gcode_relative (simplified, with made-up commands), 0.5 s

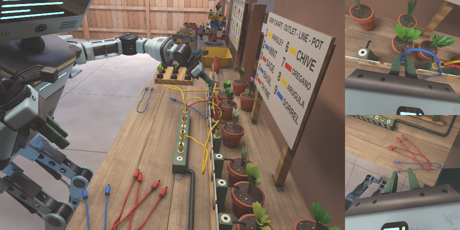R 402 -344 1066, 39 25 -89, 55 -83 1, 27. L 774 368 935, 73 -1 -69, -1 -100 0, 13. Base. Camera 691 -724 1370, -9 86 -50, 99 11 2

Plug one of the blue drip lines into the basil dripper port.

T2 G91 G1 X1.7 Y0.3 Z-12.5 A0.2 B0.0 C0.0 S0.0
